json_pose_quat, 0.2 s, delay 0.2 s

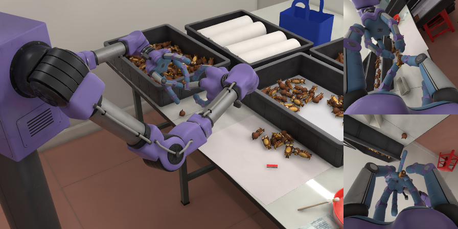R 685 -213 201, 24 85 -47, -83 43 34, 45, tips 0 -33 179, 33 0 179, 0 32 179, -32 0 179. L 690 -144 201, -14 -91 -39, -98 20 -10, 13, tips 0 15 179, 122 0 174, 0 -18 179, -122 0 174. Camera -514 -986 1039, 66 50 -56, 56 -82 -7
{"right": {"position": [0.685, -0.213, 0.201], "rotation": [0.339, -0.370, 0.775, 0.384], "gripper": 0.045, "thumb": [0.000, -0.033, 0.179], "index": [0.033, 0.000, 0.179], "middle": [0.000, 0.032, 0.179], "ring": [-0.032, 0.000, 0.179]}, "left": {"position": [0.690, -0.144, 0.201], "rotation": [0.398, 0.506, -0.663, 0.381], "gripper": 0.013, "thumb": [0.000, 0.015, 0.179], "index": [0.122, 0.000, 0.174], "middle": [0.000, -0.018, 0.179], "ring": [-0.122, 0.000, 0.174]}}

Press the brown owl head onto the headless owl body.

{"right": {"position": [0.720, -0.190, 0.166], "rotation": [0.258, -0.414, 0.827, 0.278], "index": [0.032, 0.000, 0.179], "ring": [-0.032, 0.000, 0.178]}, "left": {"position": [0.677, -0.066, 0.223], "rotation": [0.452, 0.514, -0.584, 0.436], "gripper": 0.001, "thumb": [0.000, 0.010, 0.176], "index": [0.122, 0.000, 0.173], "middle": [0.000, -0.009, 0.175], "ring": [-0.122, 0.000, 0.173]}}
